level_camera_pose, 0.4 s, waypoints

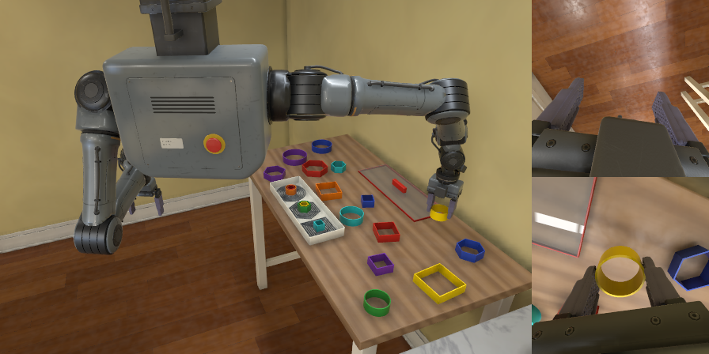R 550 806 1099, 1 100 1, 76 0 -65, 57. L -454 782 1135, 0 100 0, 99 0 -13, 94. Base. Camera 1753, -2 51 86, 100 5 0
R637701525501600501576500435057 L387695534500600500599500487094 B500500500

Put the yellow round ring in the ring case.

R606699542500600500576500435054 L386695534500600500599500487094
